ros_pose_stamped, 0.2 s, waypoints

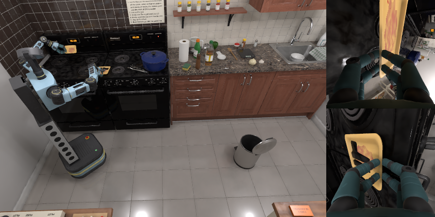R 567 180 946, 40 47 -79, -50 -60 -62, 1, tips 18 -8 129, 19 9 130, -19 8 130, -19 -8 130. L 402 592 1125, 65 -24 -72, 68 -25 69, 0, tips 19 7 130, 19 -7 129, -19 -7 129, -19 7 130. Base. Camera 13 -1563 2035, 45 56 -70, 75 -66 -4
right_pose: {position: {x: 0.5667, y: 0.1803, z: 0.9463}, orientation: {x: -0.888, y: 0.322, z: -0.111, w: 0.307}}
right_gripper: {position: 0.0006}
right_thumb: {thumb_x: 0.0185, thumb_y: -0.0081, thumb_z: 0.1294}
right_index: {index_x: 0.0186, index_y: 0.0086, index_z: 0.1301}
right_middle: {middle_x: -0.0186, middle_y: 0.0082, middle_z: 0.1303}
right_ring: {ring_x: -0.0186, ring_y: -0.0085, ring_z: 0.1300}
left_pose: {position: {x: 0.4022, y: 0.5918, z: 1.1253}, orientation: {x: 0.760, y: 0.531, z: 0.215, w: 0.306}}
left_gripper: {position: 0.0000}
left_thumb: {thumb_x: 0.0190, thumb_y: 0.0075, thumb_z: 0.1296}
left_index: {index_x: 0.0186, index_y: -0.0073, index_z: 0.1293}
left_middle: {middle_x: -0.0186, middle_y: -0.0074, middle_z: 0.1290}
left_ring: {ring_x: -0.0186, ring_y: 0.0075, ring_z: 0.1298}
base: {forward: 0.0000, left: 0.0000, turn_left: 0.000}

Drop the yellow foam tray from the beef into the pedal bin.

right_pose: {position: {x: 0.5671, y: 0.1805, z: 0.9583}, orientation: {x: -0.888, y: 0.322, z: -0.111, w: 0.307}}
right_gripper: {position: 0.0000}
right_thumb: {thumb_x: 0.0185, thumb_y: 0.0095, thumb_z: 0.1193}
right_index: {index_x: 0.0186, index_y: -0.0190, index_z: 0.1128}
right_middle: {middle_x: -0.0186, middle_y: -0.0189, middle_z: 0.1129}
right_ring: {ring_x: -0.0186, ring_y: 0.0196, ring_z: 0.1115}
left_pose: {position: {x: 0.4022, y: 0.5645, z: 1.1271}, orientation: {x: 0.765, y: 0.524, z: 0.194, w: 0.320}}
left_gripper: {position: 0.0003}
left_thumb: {thumb_x: 0.0189, thumb_y: -0.0103, thumb_z: 0.1199}
left_index: {index_x: 0.0186, index_y: 0.0185, index_z: 0.1134}
left_middle: {middle_x: -0.0186, middle_y: 0.0174, middle_z: 0.1142}
left_ring: {ring_x: -0.0186, ring_y: -0.0205, ring_z: 0.1117}
